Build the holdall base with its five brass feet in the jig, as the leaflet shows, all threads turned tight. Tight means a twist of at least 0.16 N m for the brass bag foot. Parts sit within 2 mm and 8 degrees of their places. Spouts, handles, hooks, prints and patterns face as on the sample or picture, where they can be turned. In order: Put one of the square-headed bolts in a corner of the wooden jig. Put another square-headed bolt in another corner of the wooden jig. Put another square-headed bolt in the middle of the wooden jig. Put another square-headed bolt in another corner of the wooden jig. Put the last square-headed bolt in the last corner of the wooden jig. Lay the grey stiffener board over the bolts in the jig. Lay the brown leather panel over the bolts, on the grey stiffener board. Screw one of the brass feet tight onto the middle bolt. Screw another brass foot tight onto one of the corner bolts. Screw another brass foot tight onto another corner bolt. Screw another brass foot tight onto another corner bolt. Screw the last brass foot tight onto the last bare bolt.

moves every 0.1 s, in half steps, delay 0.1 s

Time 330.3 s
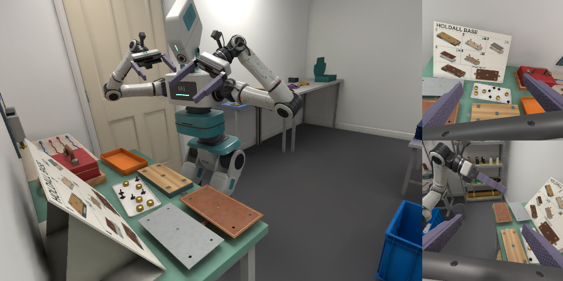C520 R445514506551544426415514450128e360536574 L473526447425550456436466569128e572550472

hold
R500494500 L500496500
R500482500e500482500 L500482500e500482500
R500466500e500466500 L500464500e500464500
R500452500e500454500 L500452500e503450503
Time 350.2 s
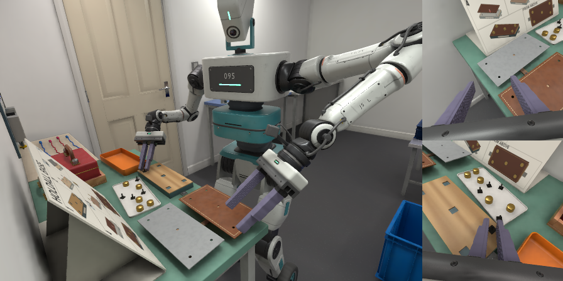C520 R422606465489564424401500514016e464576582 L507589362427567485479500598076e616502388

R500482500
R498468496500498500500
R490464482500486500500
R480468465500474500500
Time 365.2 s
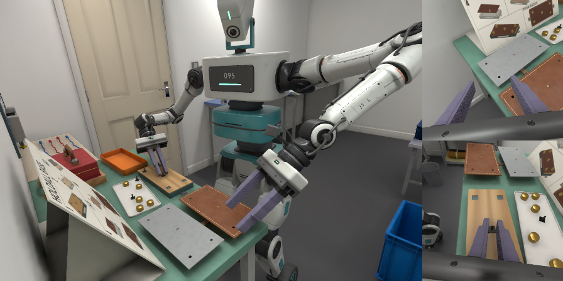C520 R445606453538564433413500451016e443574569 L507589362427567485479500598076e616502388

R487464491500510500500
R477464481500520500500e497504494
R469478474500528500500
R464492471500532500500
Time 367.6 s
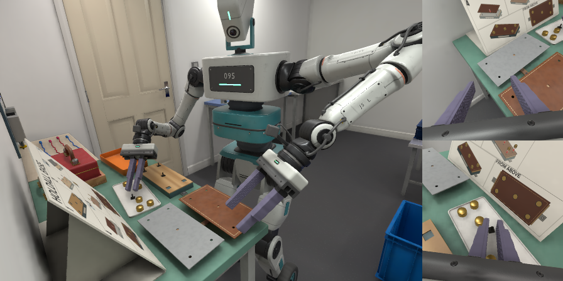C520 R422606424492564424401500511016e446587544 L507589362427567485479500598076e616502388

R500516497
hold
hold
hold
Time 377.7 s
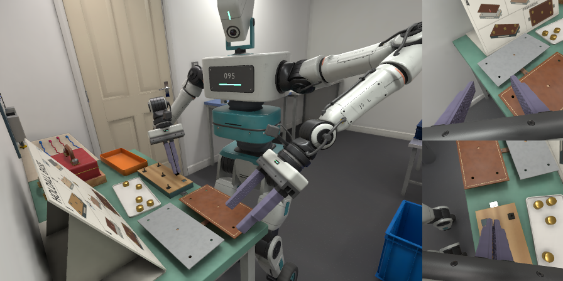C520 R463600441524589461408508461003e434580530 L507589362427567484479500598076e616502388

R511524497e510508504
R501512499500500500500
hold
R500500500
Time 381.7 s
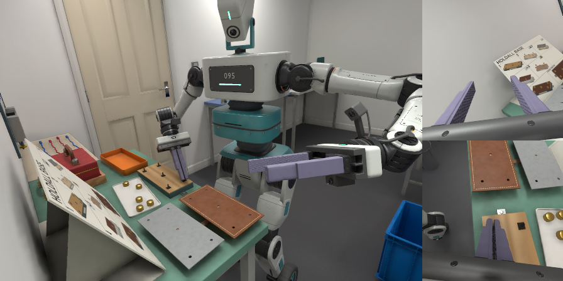C520 R468606440526581447411499455003e439583543 L515546337401498486486532594076e634531400

L462548558494536492500e463560481
L455560562495538485500e454558479
L451572564495540479500e444552475
L450578562493540472500e437542471
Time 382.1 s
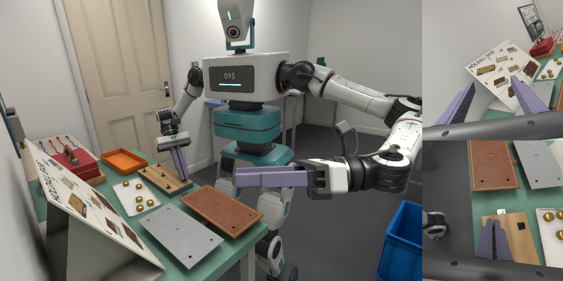C520 R468606440526581447411499455003e439583543 L506557351401505514514537592076e626545396

L451582558493538466500e431534468
L455586551493534461500e428522466
L460584542490530455500e425512466
L468578531487528452500e425500468
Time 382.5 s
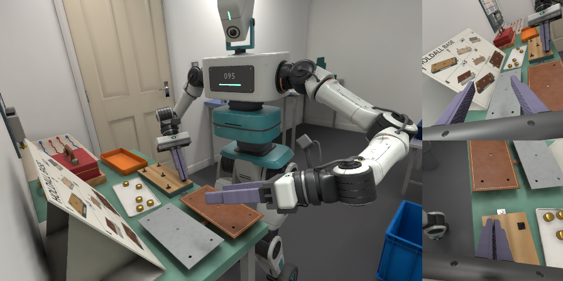C520 R468606440526581447411499455003e439583543 L496575363413530539548533581076e611553390

L478570518486524451500e424492470
L485562505481518450500e423488471
L491552492479512450500e427482476
L497538480477508451500e430476478
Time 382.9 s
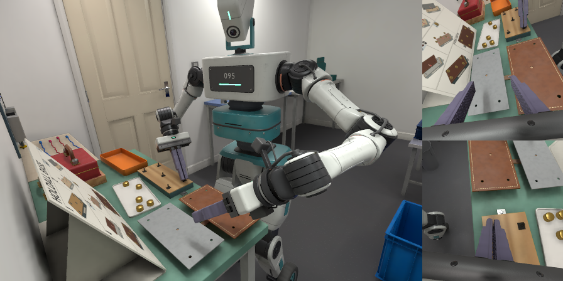C520 R468606440526581447411499455003e439583543 L492589366438563546570520568076e594552383

L503526470477504454500e434470480
L506514464476500456500e443466485
L509502462475496460500e447464486
L507494460475496465500e454470493
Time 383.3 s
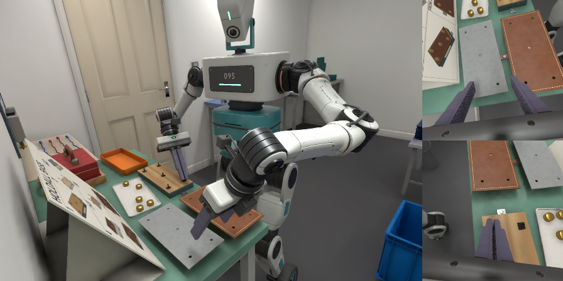C520 R468606440526581447411499455003e439583543 L492594360465587534576506564076e579546379

L509490462478494471500e459474494
L510486466482494475500e467474497
L509484470484494479500e472478498
L506486476485494484500
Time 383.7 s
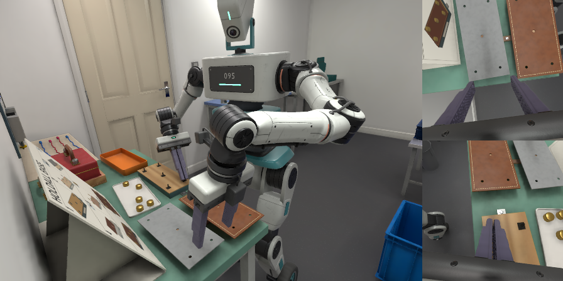C520 R468606440526581447411499455003e439583543 L494591352483597518574500567076e570540378

L505490483490496490500
L503492491494498495500
hold
hold
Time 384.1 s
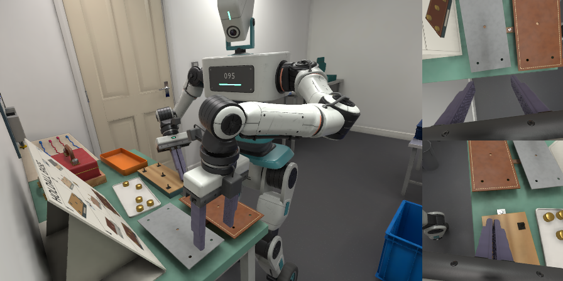C520 R468606440526581447411499455003e439583543 L495589349489599511572500569076e567537377

hold
R501502501501500501513
hold
R500502500500500500500
hold
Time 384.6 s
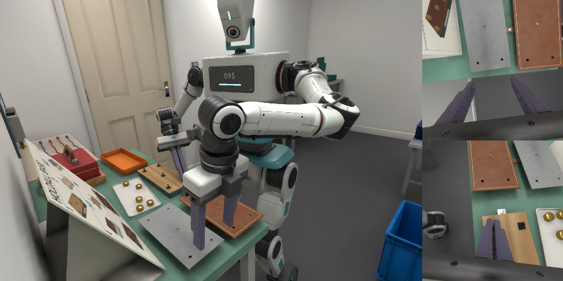C520 R468606440525581448411499455003e439583543 L495589349489599511572500569076e567537377

R500502500
hold
R500494500 L500502500
R500480500 L500506500
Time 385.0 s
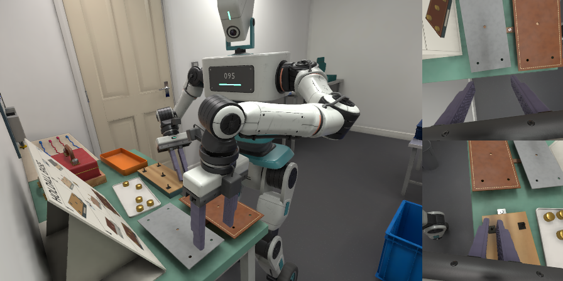C520 R468607440526581447411499455016e439583543 L495589349489599511572500569076e567537377

R494466489503498503500 L500510500
R485458472506494505500 L500514500
R474464451512490508540 L500520500
R465480435519486512540 L500524500
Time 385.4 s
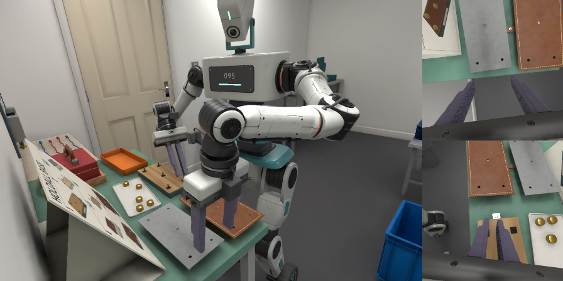C520 R465599436525583451412498453016e436581535 L495592349489599511572500569076e567538378

R459490424522484515540 L499526499
R459494421522482515540e492456377 L499526499
R459500421520482516540e491442390 L500524500
R456506421520484516539e488426399 L501522499
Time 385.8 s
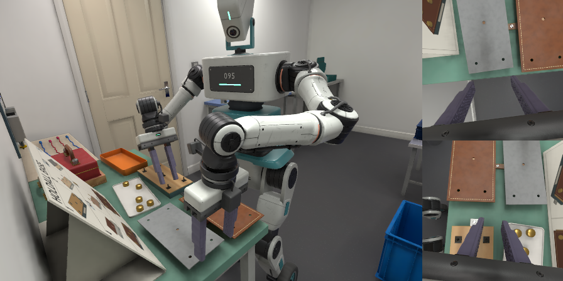C520 R457597420521592468419499441048e431573509 L495597349489599511572500569076e567540378

R455508425519486515500 L501516499
R459512429517486514500 L500510500
R467514442513488512500 L500506500
R476510458507492510500
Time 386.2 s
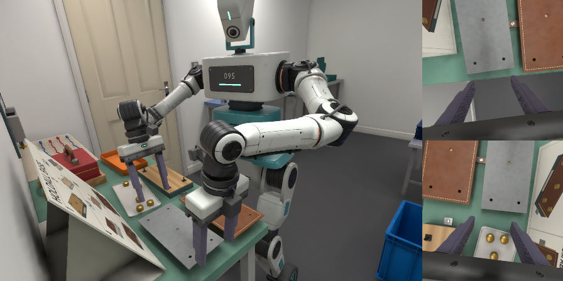C520 R448599404514598485426500432076e431558487 L495600349489599511572500569076e567541378

R486508476504496507500
R494504492
hold
hold
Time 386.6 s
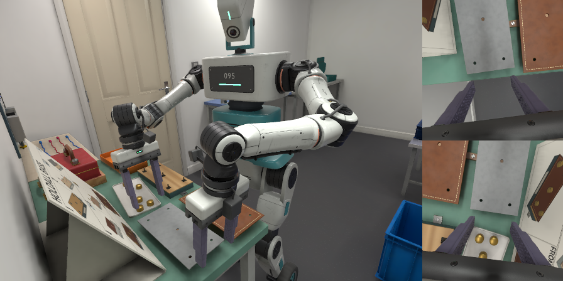C520 R445600400511599489428500430076e434553480 L495601349489599511572500569076e567541378

hold
R501510496 L497510503
R504520496 L496518504
R504526496 L495526506
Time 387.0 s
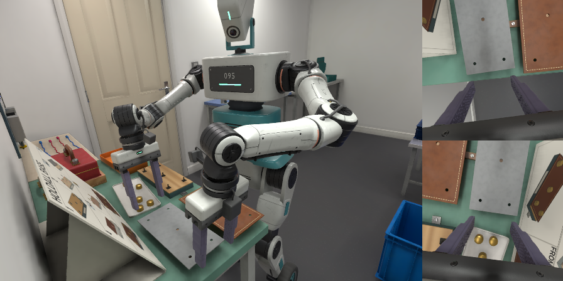C520 R445602400511599489428500430076e434553480 L495602349489599511572500569076e567542379

R504528496 L493528504
R504528496 L493526504
R504522496 L493522504
R503512497 L496514504
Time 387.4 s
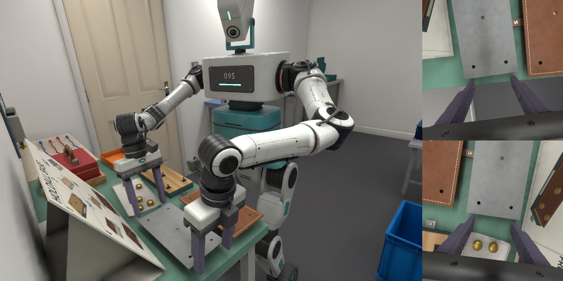C520 R446608399511599489428500430076e436555480 L493607350489599511572500569076e566544379

R504504496 L496504504
R504500496 L496500504
R504498496 L496500504
R504498496 L496500504
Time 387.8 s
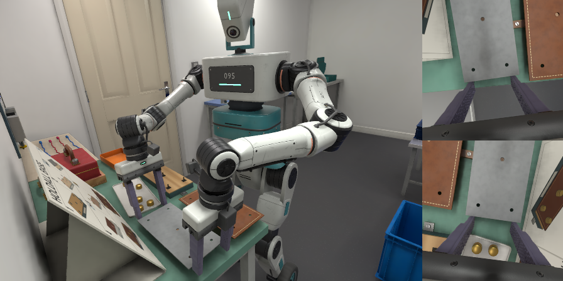C520 R447609398511599489428500430076e437555479 L492609351489599511572500569076e565545380

R504500496 L496500504
L496500504501502501500
hold
hold
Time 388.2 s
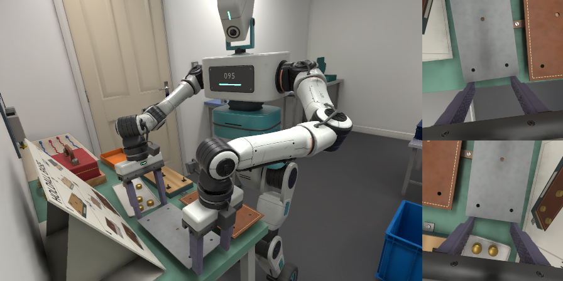C520 R447609398510599489428500431076e437555479 L492609351489599511572500569077e565545380

R504484498 L495484509
R502470504 L492470514
R495460528 L486460536
R488464554e468516546 L477464563
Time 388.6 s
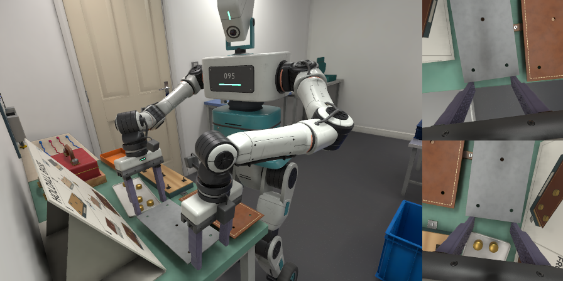C520 R447605399510599489428500430076e436554479 L492605353490599511572500569077e566544379

R480478577497500497500e453518568 L467476585501504501500
R476492590e445512585 L464490597
R473498596499500499500e442500594 L464498603
R475500597500502497500e448494597 L464498603
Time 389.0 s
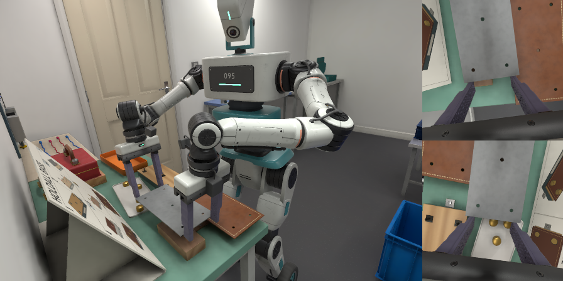C520 R441601417510599488428499431076e426557493 L486601370490599510572500569077e566545380

R476500598e459496596 L464498603501504501500
R475500597 L462498605
R475500597 L462498605
R475500597 L464498603504504501500
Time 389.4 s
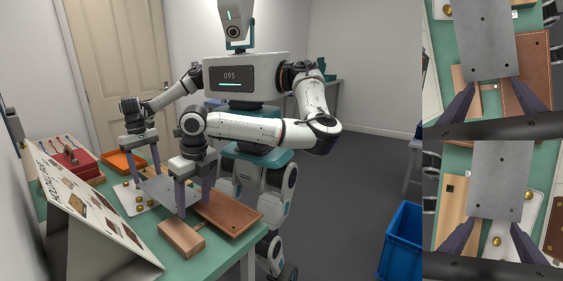C520 R435601438510599488427499432076e417556515 L480601391490599510573501568077e561548382

R475500597501502499500 L462498602
R475500597 L462498602e450520524
R475500597 L464498603503504503500
R476500596499500499500 L464498603
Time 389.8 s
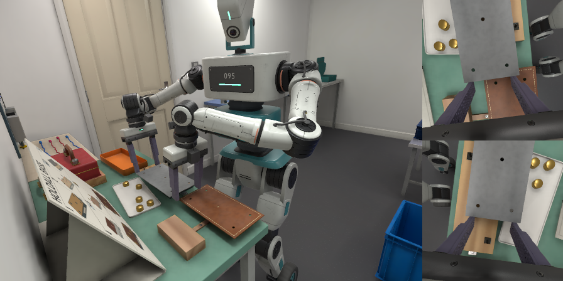C520 R429601459510599488426499433076e414553537 L473601411490599511574500567077e552551386

R477500588 L466500594
R481504576500500497500 L470504584501502501500
R489514547 L479512554
R499520518 L488520527
